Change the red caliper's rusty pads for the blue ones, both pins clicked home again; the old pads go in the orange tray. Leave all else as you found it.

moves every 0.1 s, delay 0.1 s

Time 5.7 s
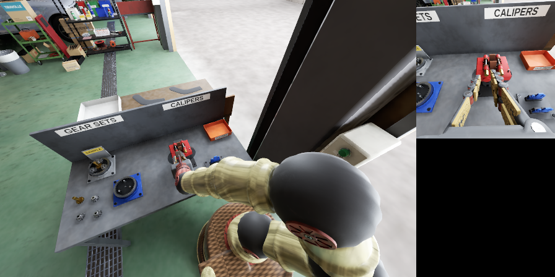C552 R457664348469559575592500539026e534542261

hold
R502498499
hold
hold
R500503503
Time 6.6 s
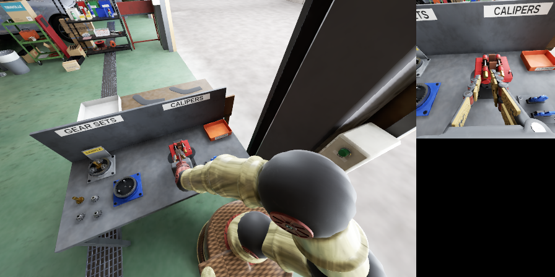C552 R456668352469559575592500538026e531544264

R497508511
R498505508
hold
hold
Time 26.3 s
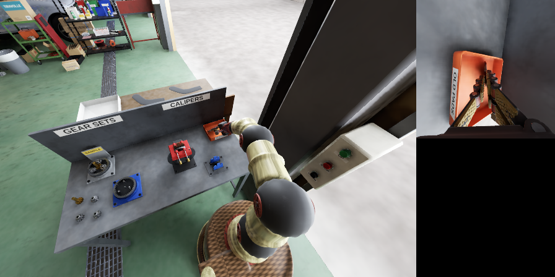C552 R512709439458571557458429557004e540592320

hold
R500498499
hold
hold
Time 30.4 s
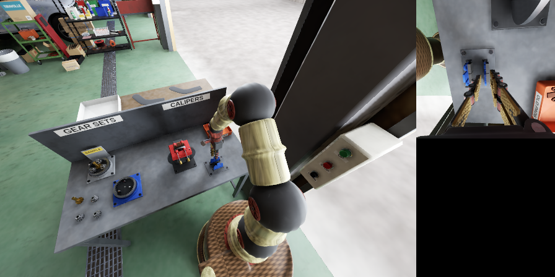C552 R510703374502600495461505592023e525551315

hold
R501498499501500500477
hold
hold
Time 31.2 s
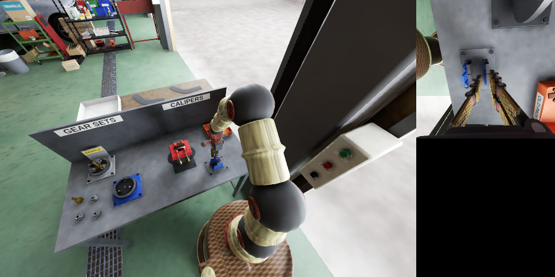C552 R511704374502600496461504592016e525551315

hold
hold
hold
hold
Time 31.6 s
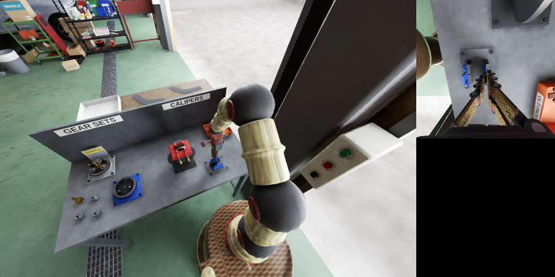C552 R511704374502600496461504592005e525551315

hold
hold
hold
R500488500
R500477501
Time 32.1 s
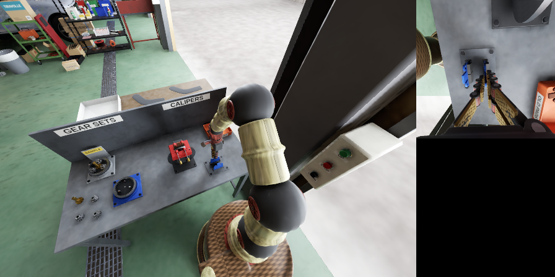C552 R511704374502600496461504592004e525551315

R499468501
R497465500
R492458498
R487450498
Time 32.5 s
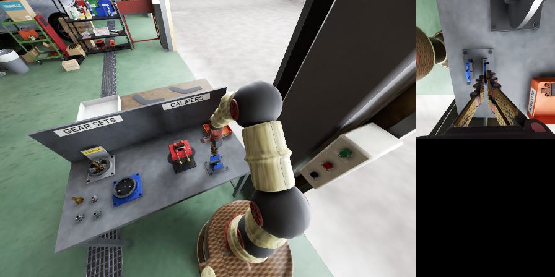C552 R510694374502600496461504592004e526546309

R484446498500500501500
R483444498501500501500
R482445498
R480445498
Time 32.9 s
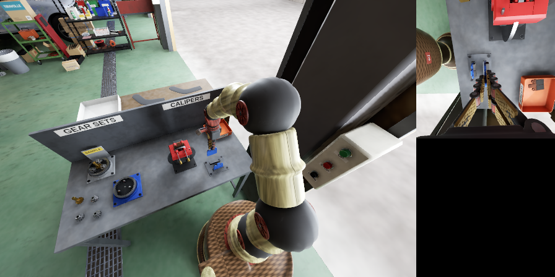C552 R504673374501600497461503592004e527538297

R476448497500500501500
R471452497
R463459495501500501500
R456466495e489494497
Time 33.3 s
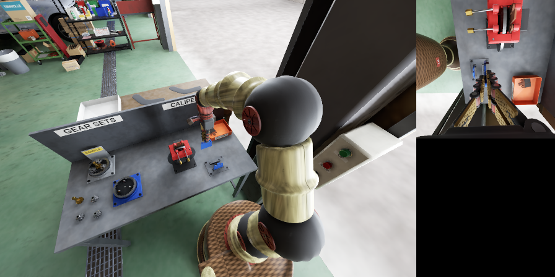C552 R494652372501600498461502592004e527533288

R450479493501500501500
R447488493
R446498492
R448500493
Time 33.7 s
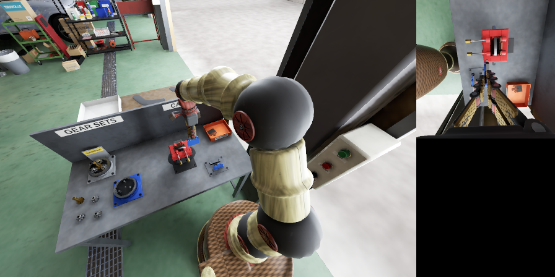C552 R474644370501600500461501592004e522532288

R461507495
R476512496
R491510497
R498503499501500501500
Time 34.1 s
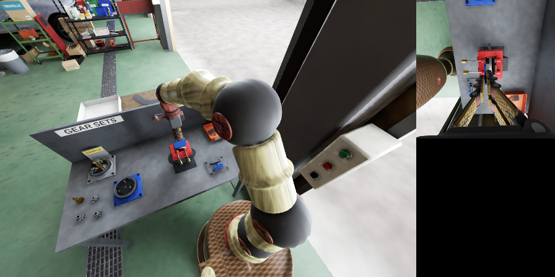C552 R458647368501600499461501592004e515535291

hold
hold
R500505501
R500512502500501501500
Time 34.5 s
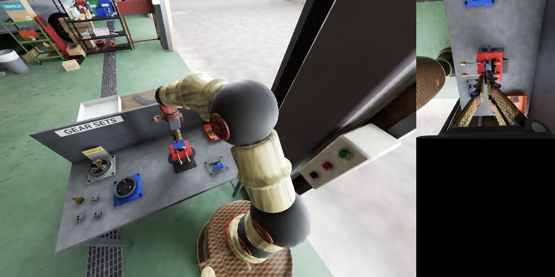C552 R456649368500600500461500592004e514535291

R501517501
R502517499
R502517498501500500500
R501517498
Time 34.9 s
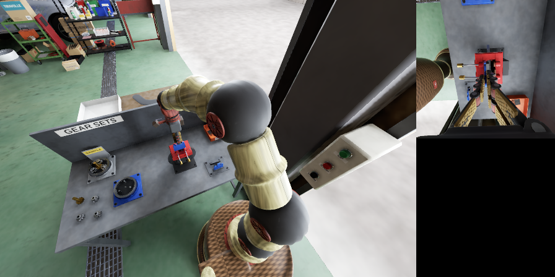C552 R456655368499600500462500592004e512537294

R501519499
R502527499
R502533499
R501532500
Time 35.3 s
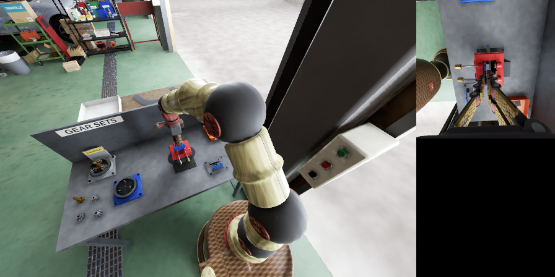C552 R455660370499600502462498592005e509539297

R501527501
R501520501
hold
hold
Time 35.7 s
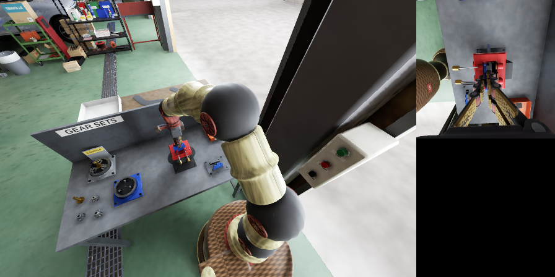C552 R455664370499600501462499592005e508540299

R502510499
R502503500
R502498500
R502495500
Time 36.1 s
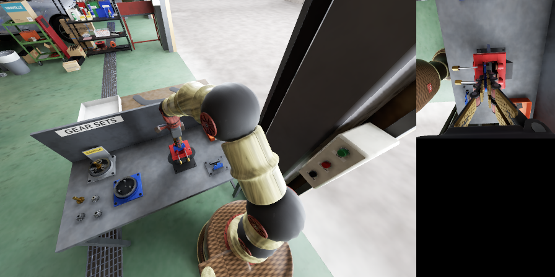C552 R455664369499600501462499592004e509540298

R503493499
hold
hold
hold
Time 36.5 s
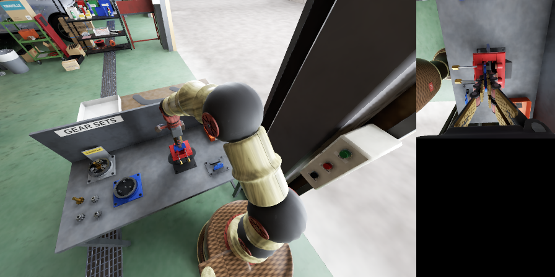C552 R456663368499600501462499592004e511539296

hold
hold
R502497498
R503497497
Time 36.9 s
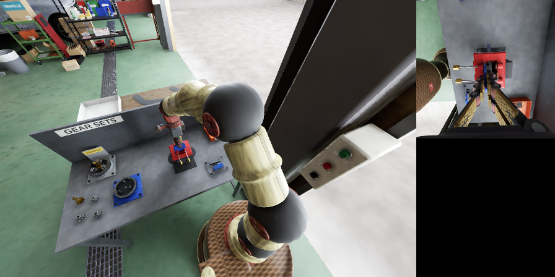C552 R456663368499600501462499592004e511539296

R503498497
R502501498
R501506499
R501511499
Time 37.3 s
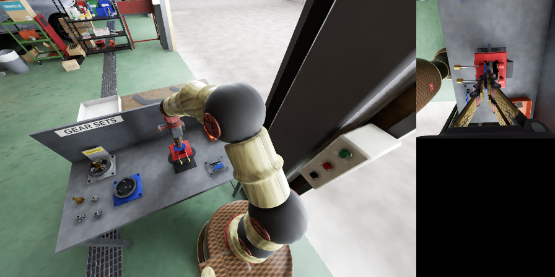C552 R457663368499600501462499592004e511539295

R501516499
R501519499
R502517499
R502512499
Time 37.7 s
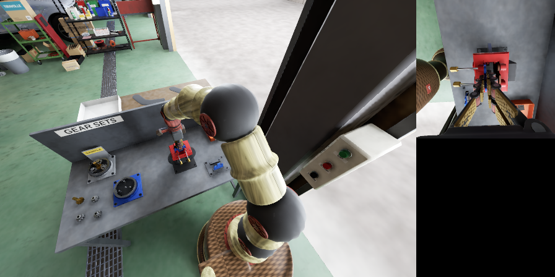C552 R456669368499600501462499592004e509541298

R502505499
hold
hold
hold
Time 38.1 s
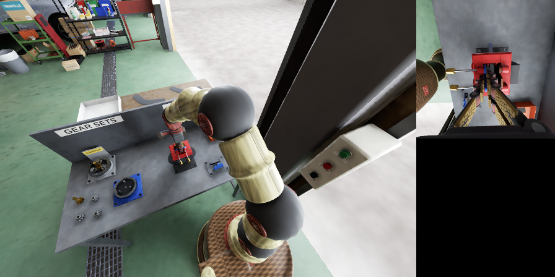C552 R457673368499600501461499592004e508542299

R501499499500500500510
R501499499500500500508
hold
hold
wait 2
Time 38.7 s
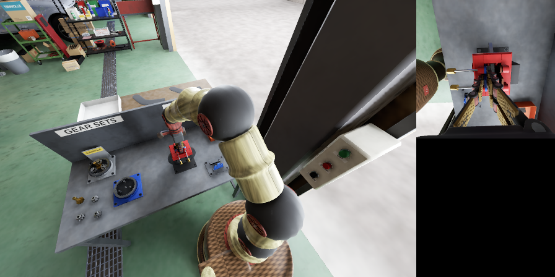C552 R456673368499600501461499592013e508542299

hold
hold
R501490499
R501480500500500500506
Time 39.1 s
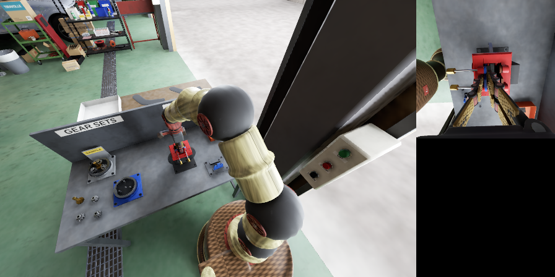C552 R456673368500600501461499592013e508542299

R500469502
R500463503
R499476506499500500500
R494487515
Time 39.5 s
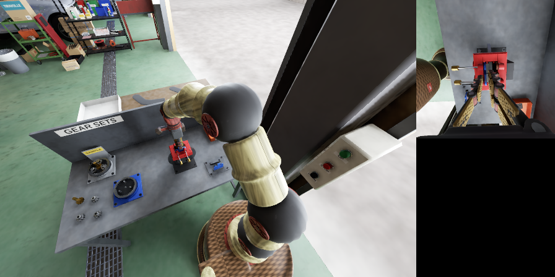C552 R456664368499600501461499592015e511539296

R491499520
R492507518
R497511510
R501511503
